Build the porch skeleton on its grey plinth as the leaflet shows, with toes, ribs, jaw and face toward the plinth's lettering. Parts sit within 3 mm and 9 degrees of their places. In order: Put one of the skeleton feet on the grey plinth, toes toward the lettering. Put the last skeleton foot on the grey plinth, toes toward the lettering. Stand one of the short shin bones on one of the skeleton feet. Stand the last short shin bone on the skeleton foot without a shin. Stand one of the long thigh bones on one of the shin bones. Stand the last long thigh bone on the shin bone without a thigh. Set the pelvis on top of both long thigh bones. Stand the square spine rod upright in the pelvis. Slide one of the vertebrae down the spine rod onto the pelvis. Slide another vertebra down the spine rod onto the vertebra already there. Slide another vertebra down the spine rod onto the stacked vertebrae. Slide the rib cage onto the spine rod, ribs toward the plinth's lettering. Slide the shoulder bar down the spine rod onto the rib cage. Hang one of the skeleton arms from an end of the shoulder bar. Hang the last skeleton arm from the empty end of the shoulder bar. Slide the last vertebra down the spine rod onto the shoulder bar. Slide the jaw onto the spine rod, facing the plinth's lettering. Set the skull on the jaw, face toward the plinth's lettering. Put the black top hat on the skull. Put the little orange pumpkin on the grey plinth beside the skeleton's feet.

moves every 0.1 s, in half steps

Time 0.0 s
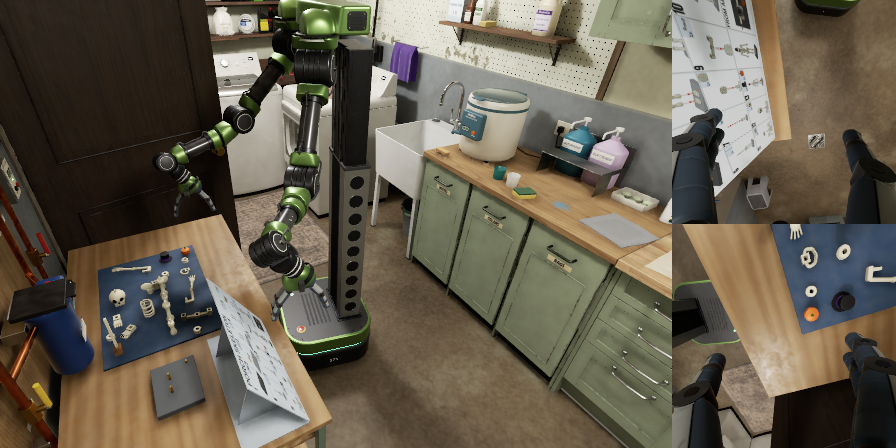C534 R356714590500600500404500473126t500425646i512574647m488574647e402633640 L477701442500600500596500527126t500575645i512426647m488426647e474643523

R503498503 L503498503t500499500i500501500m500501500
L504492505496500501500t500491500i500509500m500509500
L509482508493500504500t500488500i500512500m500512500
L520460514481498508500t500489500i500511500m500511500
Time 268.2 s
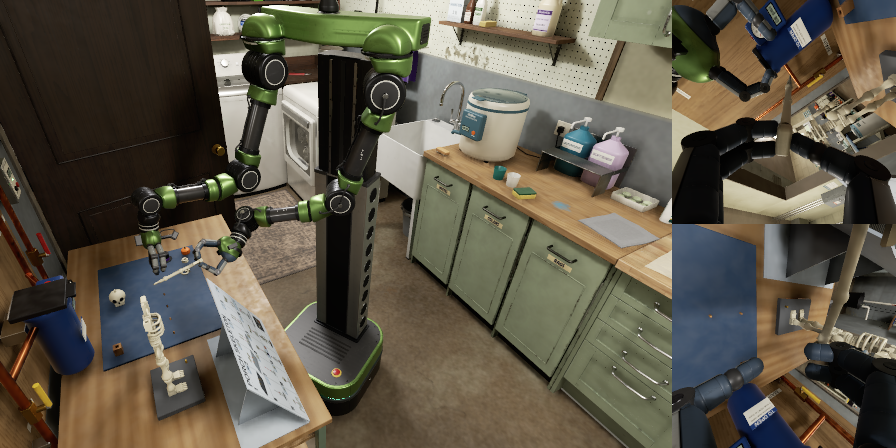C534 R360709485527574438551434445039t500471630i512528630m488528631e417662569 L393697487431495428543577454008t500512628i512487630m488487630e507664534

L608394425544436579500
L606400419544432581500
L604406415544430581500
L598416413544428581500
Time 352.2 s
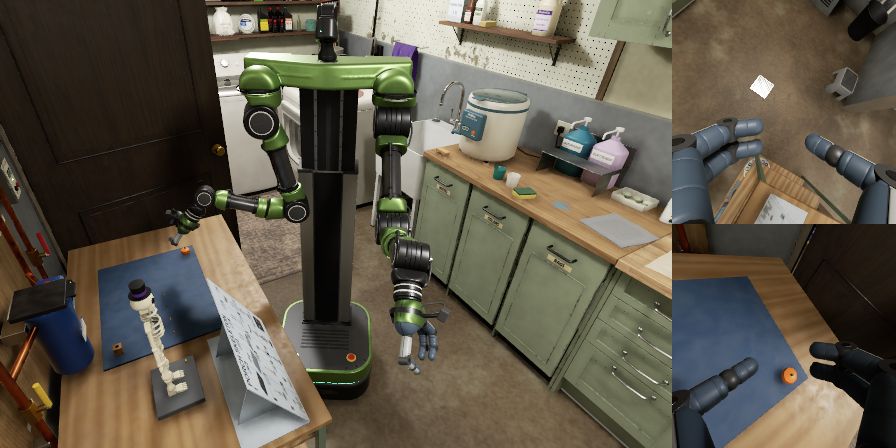C534 R339725565431565533506460591050t500466630i512533631m488533632e462699576 L548676378528585455445476420040t500529629i512472631m488472630e545668496

R506566562437590472500
R508566560437588474500
R512564552441582476500
R514560546447574478500
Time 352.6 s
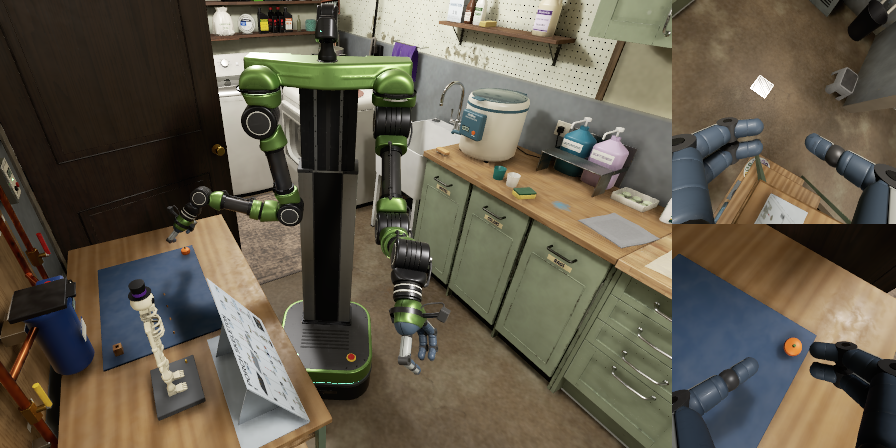C534 R341737575460586533548489587050t500466630i512533631m488533632e457700572 L548676378528585455445476420040t500529629i512472631m488472630e545668496

R509558534459556484500
R505558526474538489500
R499550518486520495500
R497540514
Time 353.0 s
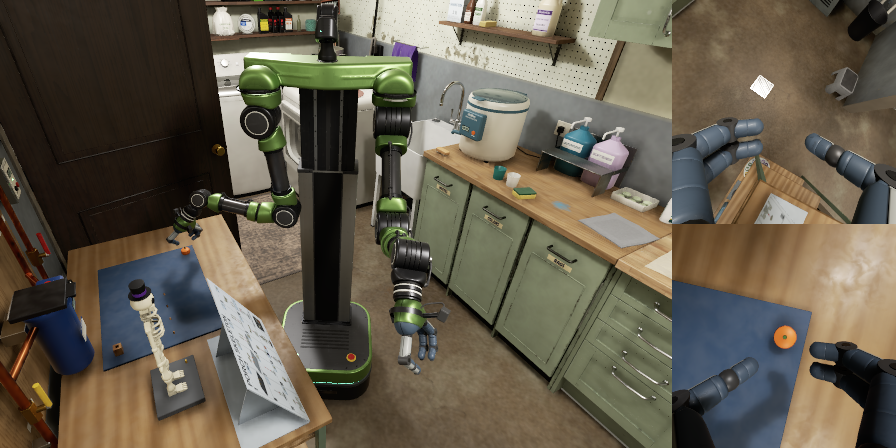C534 R343747580475594524569500572050t500466630i512533631m488533632e454701571 L548676378528585455445476420040t500529629i512472631m488472630e545668496

R496524508
hold
hold
hold
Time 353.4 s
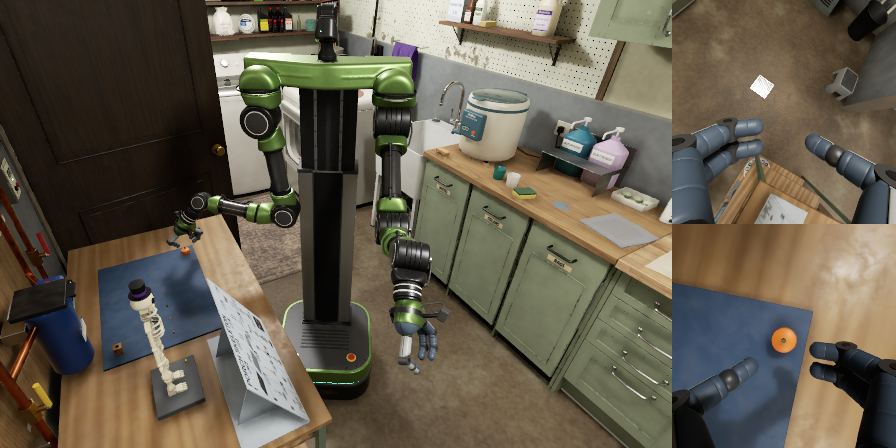C534 R342750580475594524570500572050t500466630i512533631m488533632e454701571 L548676378528585455445476420040t500529629i512472631m488472630e545668496

hold
R500506504
R498512504
R494524506502500500500
R490532508
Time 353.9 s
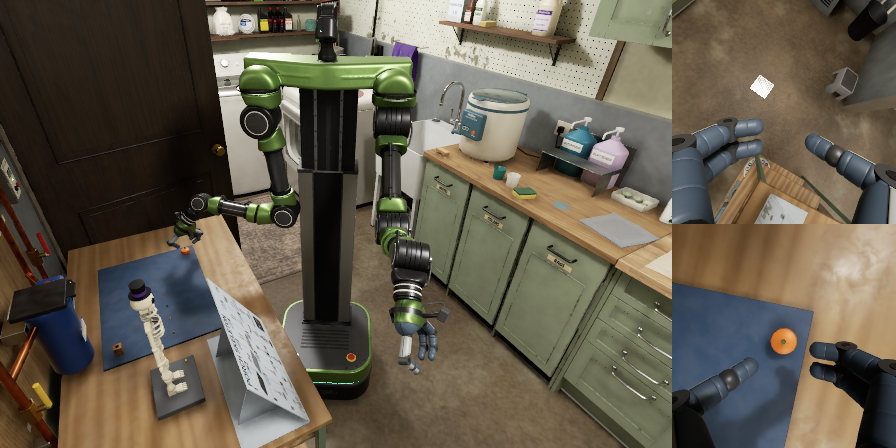C534 R342752581476594524570500572050t500466630i512533631m488533632e453701571 L548676378528585455445476420040t500529629i512472631m488472630e545668496

R488540510
R486544513502500500500
R489546514
R489544514t500504499i500496499m500496499
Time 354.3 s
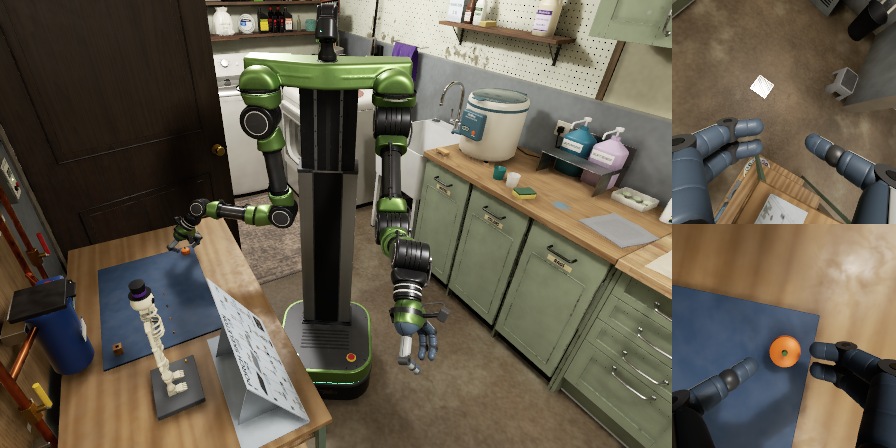C534 R339759582476594525570499572050t500466630i512533631m488533632e451702571 L548676378528585455445476420040t500529629i512472631m488472630e545668496

R492536510t500512499i500488499m500488499
R494524508
Ri500492500m500492500
Rt500504498i500497499m500497499
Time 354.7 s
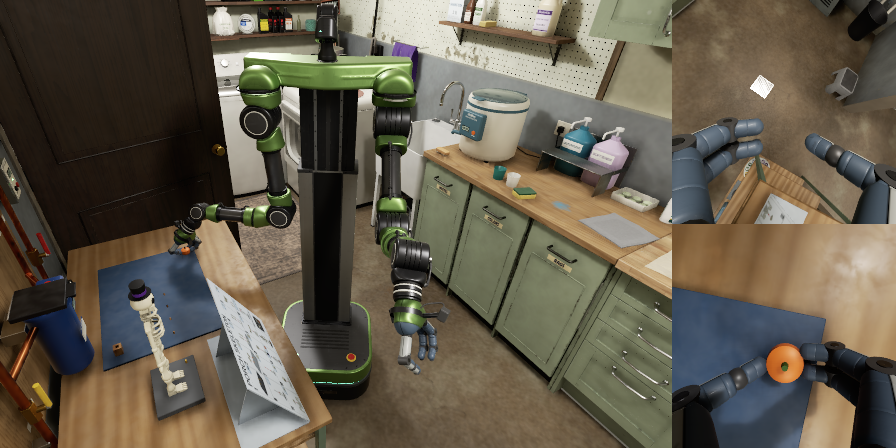C534 R338764584476594525570499572031t500476630i512523631m488524631e449702571 L548676378528585455445476420040t500529629i512472631m488472630e545668496

Rt500509495i500495497m500494497
R500504502t500514491i500491495m500489494
Rt500514492m500489495
Rt500514493i500490496m500488496
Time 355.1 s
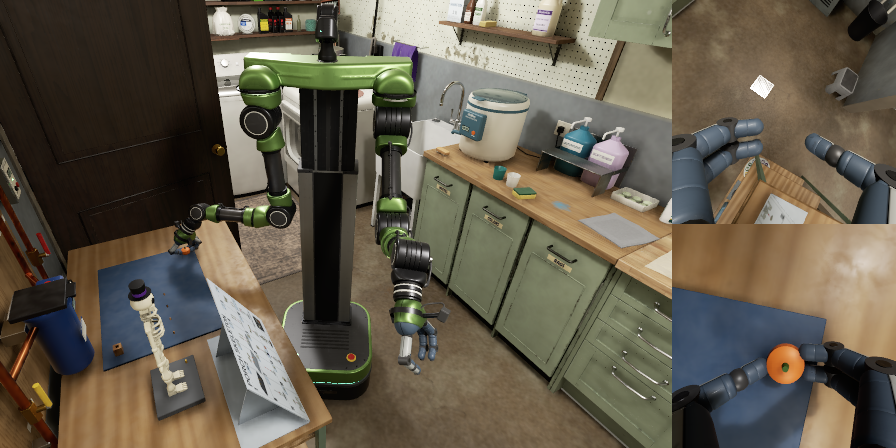C534 R338764584476594525570499572028t500478628i512522629m488523630e449702571 L548676378528585455445476420040t500529629i512472631m488472630e545668496

hold
R500498502m500488496
R500494502
R500486502
R500472502
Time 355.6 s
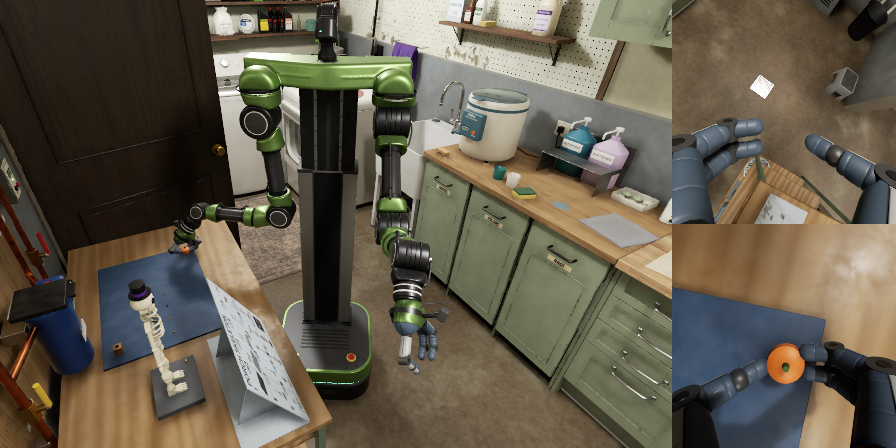C534 R338763584476594525570499572028t500478628i512522630m488523630e449702571 L548676378528585455445476420040t500529629i512472631m488472630e545668496

R500462502
R502462502
R502470502
R500482502
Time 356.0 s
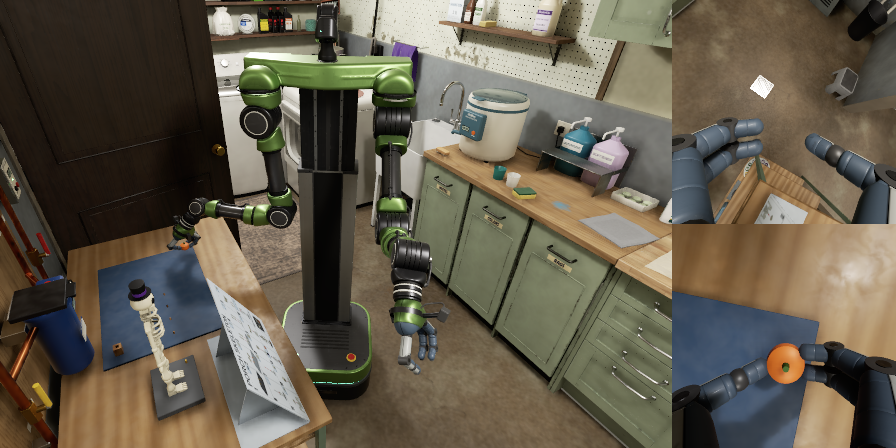C534 R338757584476594525570499572028t500478628i512522630m488523630e450702571 L548676377528585455445476420040t500529629i512472631m488472630e545668496

R500490502
hold
hold
hold
R502484500
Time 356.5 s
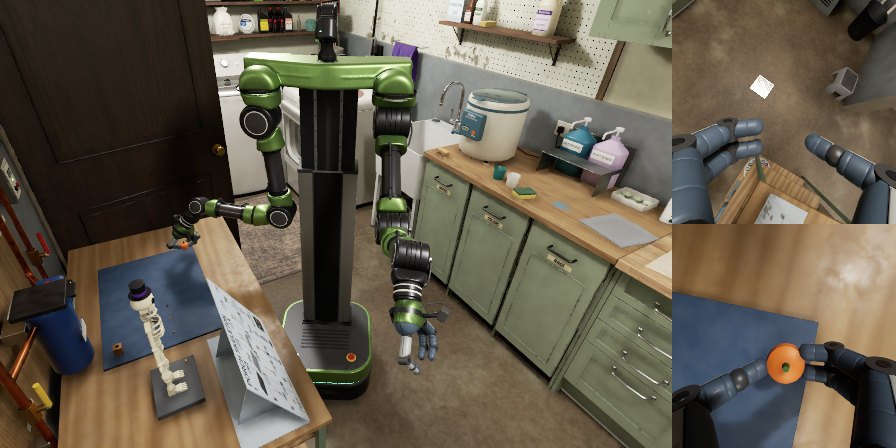C534 R338756584476594525570499572028t500478628i512522630m488523630e449702571 L548676378528585455445476420040t500529629i512472631m488472630e545668496

R504466494500496500500
R515444463500482500500
R525430429500464498500
R540432390500446498500
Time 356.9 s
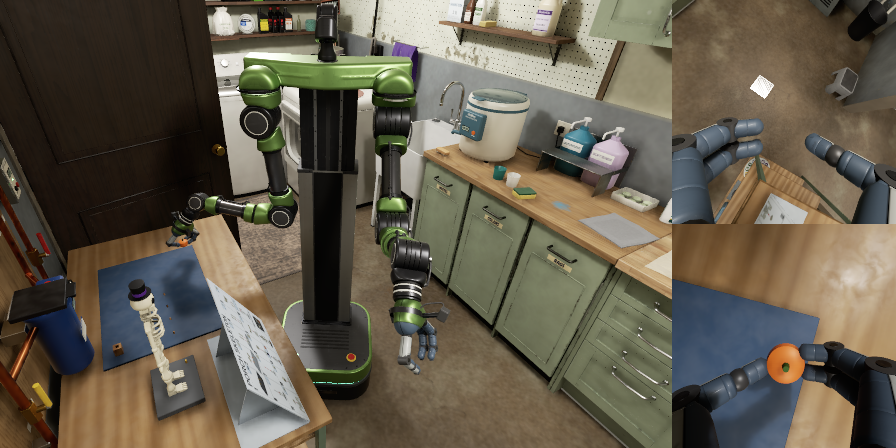C534 R340749579474594523563498577028t500478628i512522630m488523630e451701571 L548676378528585455445476420040t500529629i512472631m488472630e545668496

R549444364500432498500
R556458348500424498500
R558466342498420498500
R558472340498418498500
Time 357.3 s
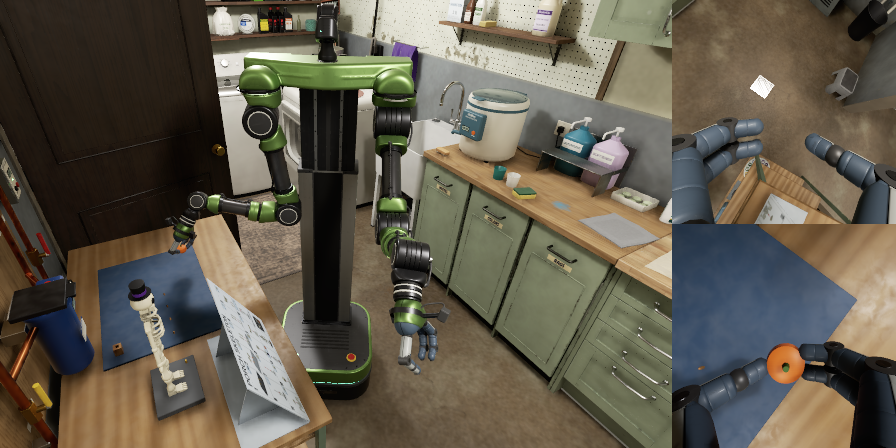C534 R348741555467594512528497596028t500478628i512522630m488523630e456701575 L548676377528585455445476420040t500529629i512472631m488472630e545668496

R558478338498418498500t500513495i500489496m500487495
R556482336498418498500
R556486336498418498500
R558490336498418498500
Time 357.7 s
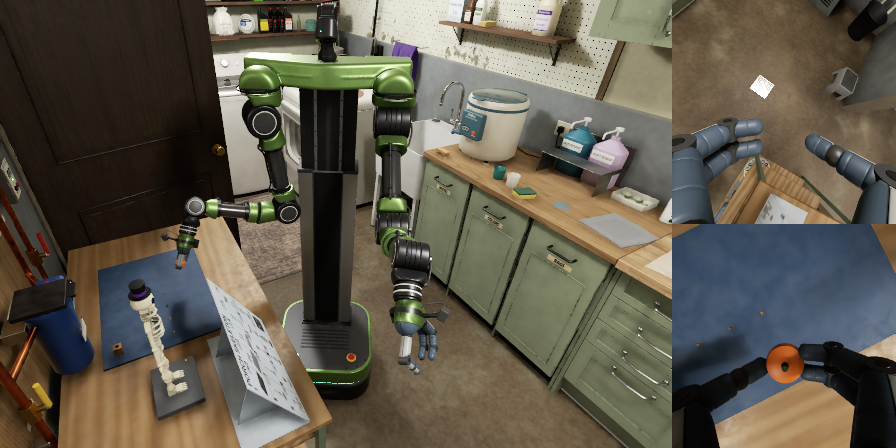C534 R357738527466594497482497598028t500477629i512522630m488522630e451701578 L548676378528585455445476420040t500529629i512472631m488472630e545668496

R558492336498416496500
R558496336500416496500
R556498334500416496500
R556502334498418498500
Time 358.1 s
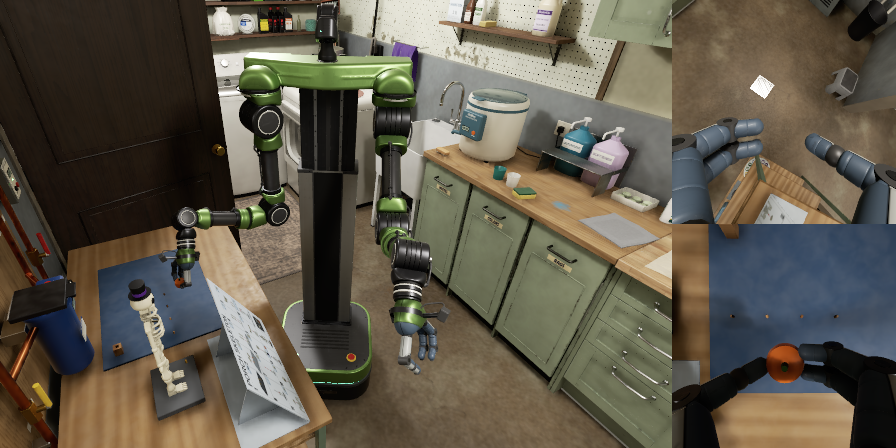C534 R366737500472594483440496580028t500477629i512521630m488522630e439703574 L548676378528585455445476420040t500529629i512472631m488472630e545668496

R556504334498418498500
R556508334498418496500
R556510334500416496500
R556516334500418496500
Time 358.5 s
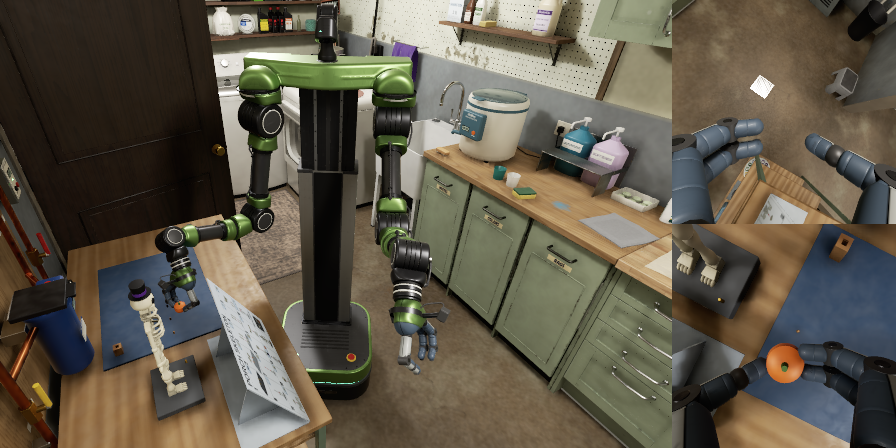C534 R375739472483595472410497544028t500477629i512521630m488522630e425701559 L548676377528585455445476420040t500529629i512472631m488472630e545668496

R554526338500420498500
R550548352498426498500
R543566374498438498500
R531576417498458498500
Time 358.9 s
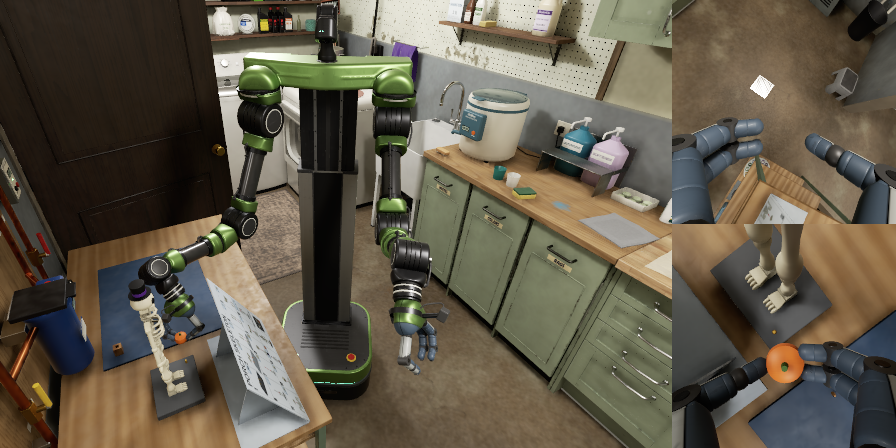C534 R384746446497595468400498503028t500477629i512521630m488522630e415693538 L548677377528585455445476420040t500529629i512472631m488472630e545668496

R518572457498476498500
R507550486
hold
R502508502
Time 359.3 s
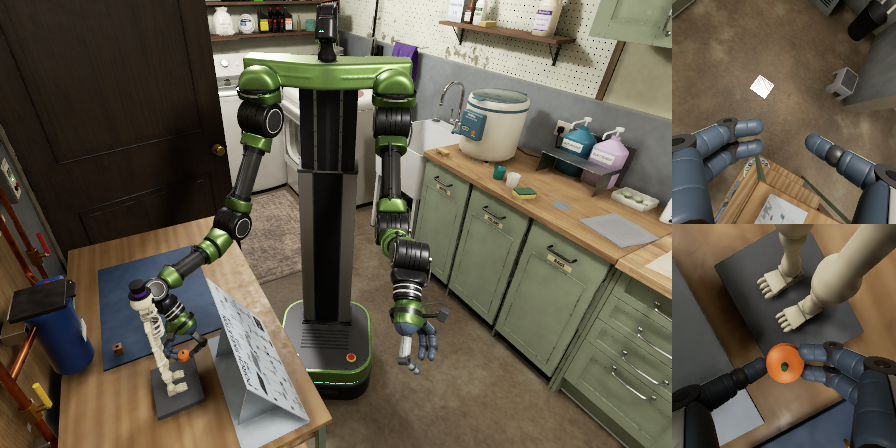C534 R386755441501595468400499492028t500477629i512521630m488522630e412689531 L548676378528585455445476420040t500529629i512472631m488472630e545668496

hold
hold
R502498502
R502498502
R502500502500500502500
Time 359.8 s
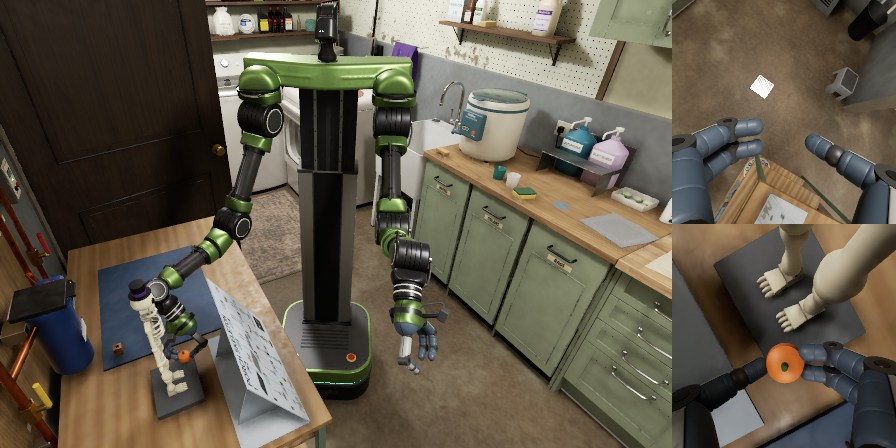C534 R386756441501595468400499492028t500477629i512521630m488522630e412689531 L548676377528585455445476420040t500529629i512472631m488472630e545668496

R500502502
R500504502
R500506502
R502506502
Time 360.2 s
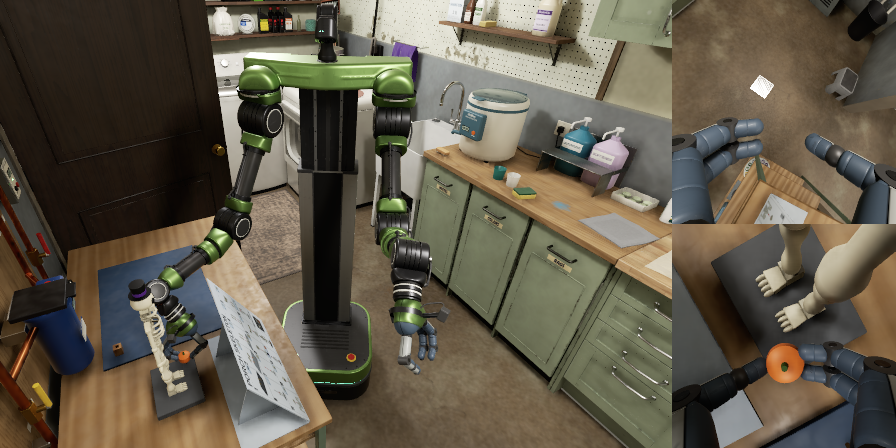C534 R386757441500595468400498492028t500477629i512521630m488522630e412689531 L548676378528585455445476420040t500529629i512472631m488472630e545668496

R502506502
R502506502
R502508502
R500512502
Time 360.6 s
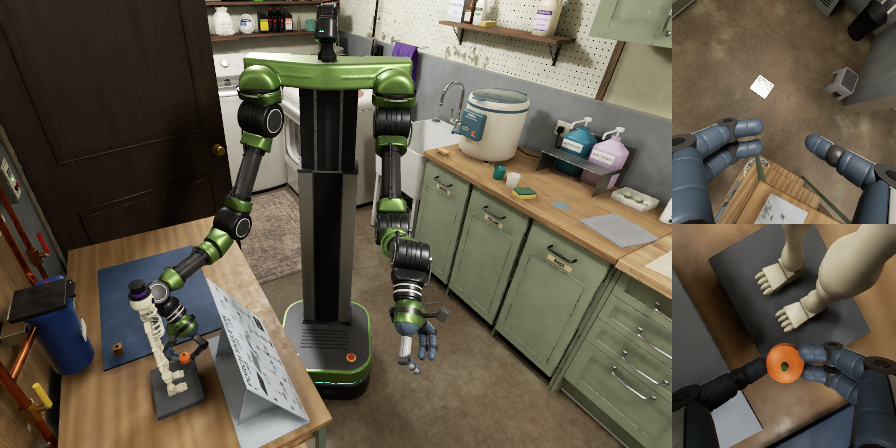C534 R386758441500595468400498492028t500477629i512521630m488522630e412689531 L548676378528585455445476420040t500529629i512472631m488472630e545668496

R500512502
R500510502
R500506502
hold
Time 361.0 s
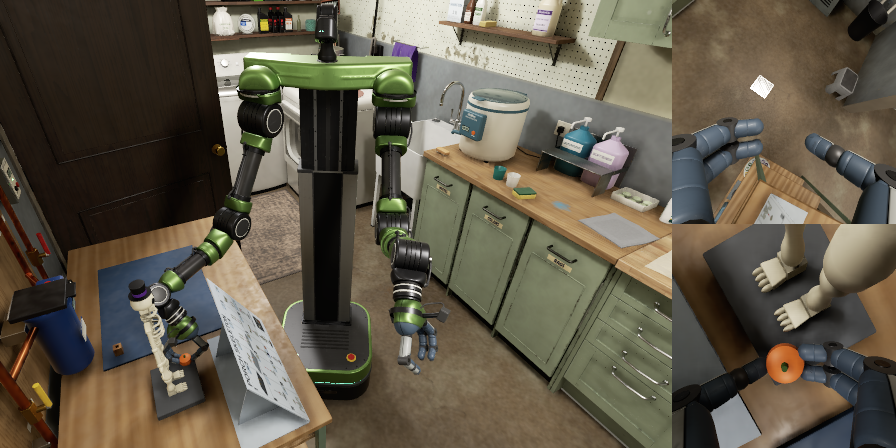C534 R386760441500595468400498492028t500477629i512521630m488522630e412689530 L548676378528585455445476420040t500529629i512472631m488472630e545668496

hold
hold
Rt500510495i500492497m500491496
Rt500504499i500497499m500497499
Rt500499500i500501500m500501500
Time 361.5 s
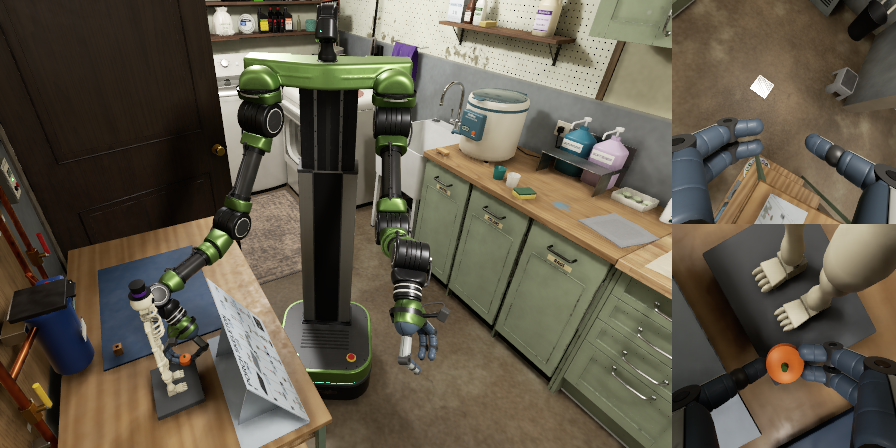C534 R386760441500595468400498492028t500477629i512522630m488522630e411689530 L548676378528585455445476420040t500529629i512472631m488472630e545668496

Rt500498500i500502500m500502500
Rt500497500i500503500m500503500
Rt500496500i500504500m500504500
Rt500490502i500510501m500509501
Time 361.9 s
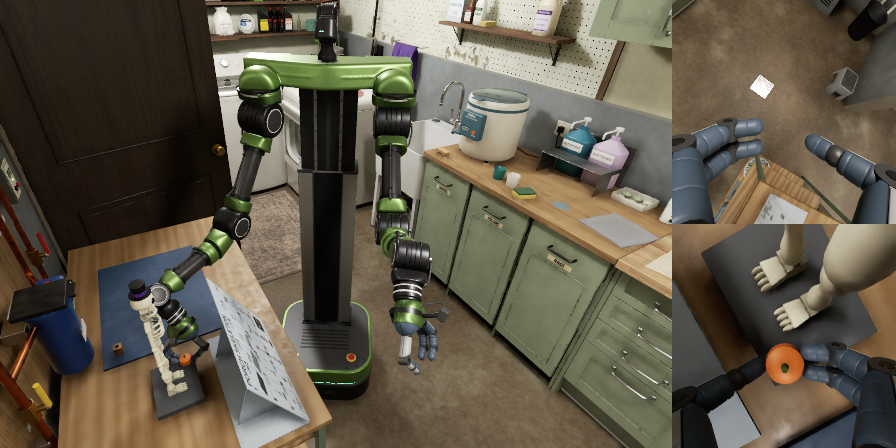C534 R386761441500595468400498492035t500473629i512525630m488526630e411689530 L548676377528585455445476420040t500529629i512472631m488472630e545668496

R502498502
Rt500494501i500506501m500505501
Rt500499500i500502501
hold
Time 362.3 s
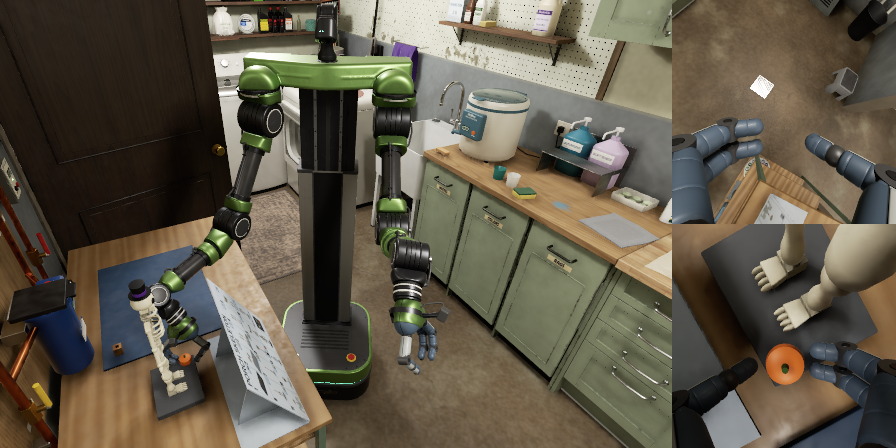C534 R386761441500595468400498492050t500466630i512533631m488532631e412689530 L548676378528585455445476420040t500529629i512472631m488472630e545668496

R498490508
R493480514
R483464529
R476446541
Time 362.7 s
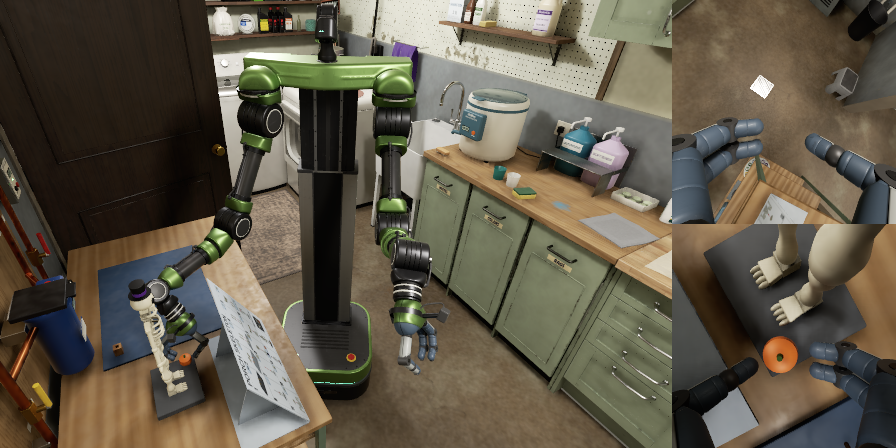C534 R384757443500595468400498492049t500466630i512533632m488532631e412690532 L548676377528585455445476420040t500529629i512472631m488472630e545668496

R468430553
R460420558498502502500t500496506i500504506m500504506
R444410558494508504500t500495507i500505507m500506507
R426408555488516510500i500505506m500505506
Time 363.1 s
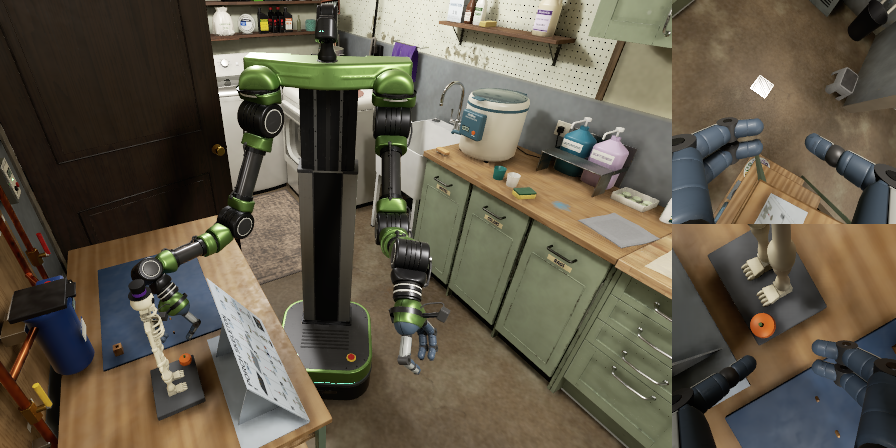C534 R376744452498594465400496495058t500462636i512537637m488537637e412693539 L548676378528585455445476420040t500529629i512472631m488472630e545668496

R402418546481528517500
R383442537473536523500
R379476525469540525500
R389508518471538525500
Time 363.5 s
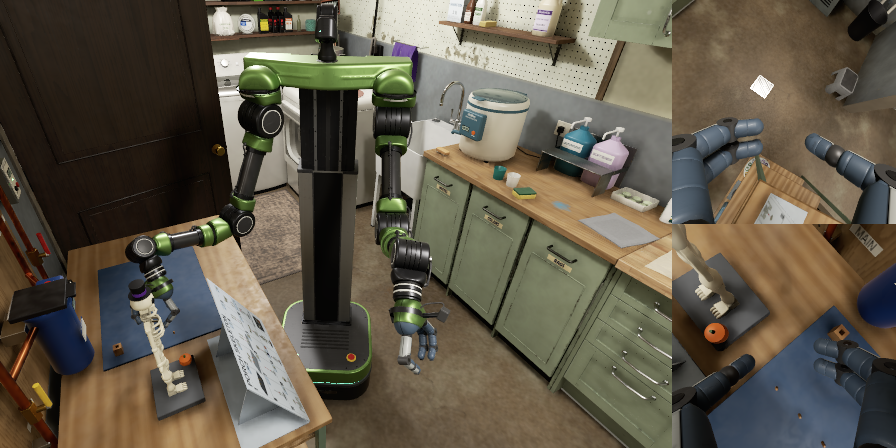C534 R357735457480587454402485516060t500461637i512538639m488538638e412695546 L548676378528585455445476420040t500529629i512472631m488472630e545668496

R416524513477528521500
R446526508485520515500
R472518505
hold
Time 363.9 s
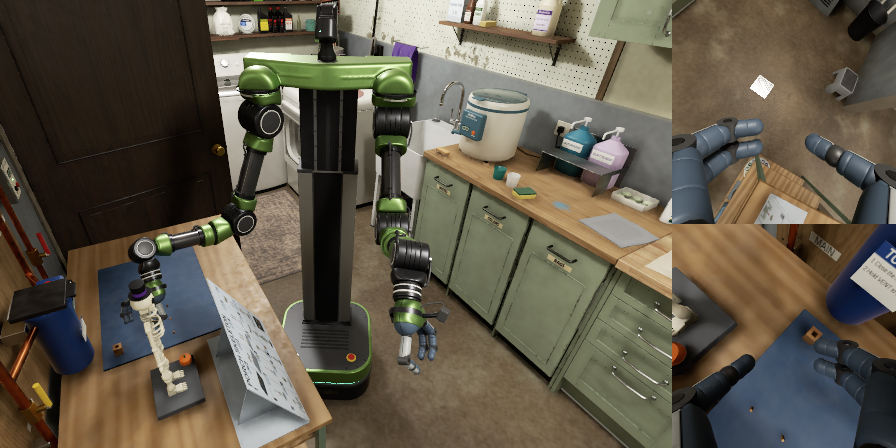C534 R348739458468581450406480528060t500461637i512538639m488538638e412696550 L548676377528585455445476420040t500529629i512472631m488472630e545668496

R498502502498502502500
hold
hold
hold
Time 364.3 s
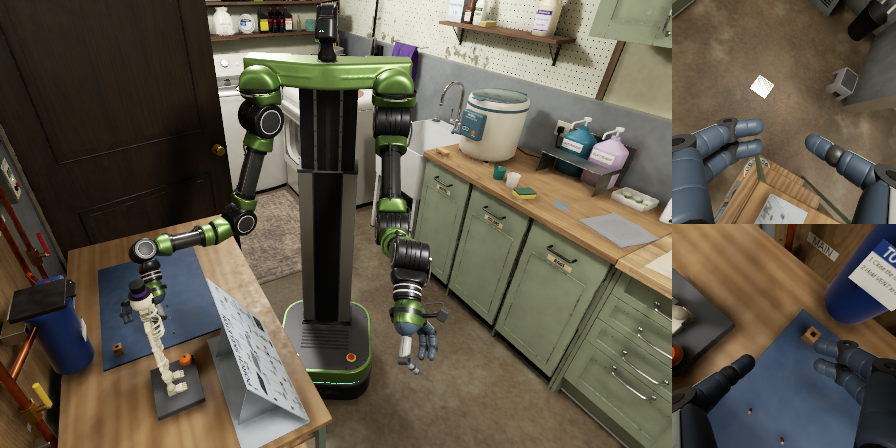C534 R347739458467580450406479528060t500461637i512538639m488538638e413697550 L548676377528585455445476420040t500529629i512472631m488472630e545668496

hold
hold
hold
hold
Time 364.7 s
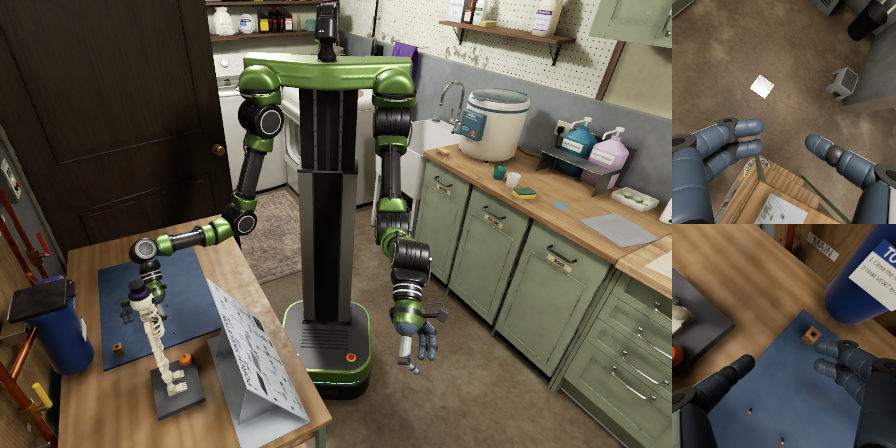C534 R348740458467580450406479528060t500461637i512538639m488538638e413697550 L548676377528585455445476420040t500529629i512472631m488472630e545668496

hold
hold
hold
hold
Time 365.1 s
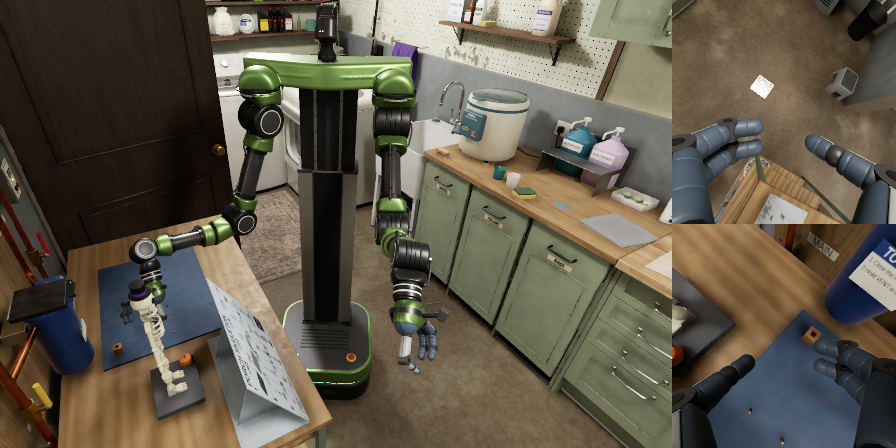C534 R348740458467580450406479528060t500461637i512538639m488538638e413697550 L548676377528585455445476420040t500529629i512472631m488472630e545668496

done
